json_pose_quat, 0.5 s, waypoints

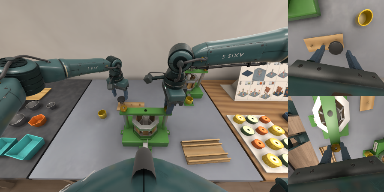R 386 -97 205, 0 0 -100, 100 6 0, 27. L 572 143 100, 0 0 -100, 36 93 0, 68. Base. Head 0 43. Camera 112 0 527, 73 0 -68, 0 -100 0
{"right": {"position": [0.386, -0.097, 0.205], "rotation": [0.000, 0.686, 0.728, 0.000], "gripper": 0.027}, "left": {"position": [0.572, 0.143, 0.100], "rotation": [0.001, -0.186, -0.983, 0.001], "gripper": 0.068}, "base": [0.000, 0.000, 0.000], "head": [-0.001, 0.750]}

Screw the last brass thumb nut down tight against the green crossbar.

{"right": {"position": [0.386, -0.098, 0.205], "rotation": [0.000, 0.973, 0.229, 0.000], "gripper": 0.000}, "left": {"position": [0.572, 0.142, 0.100]}}
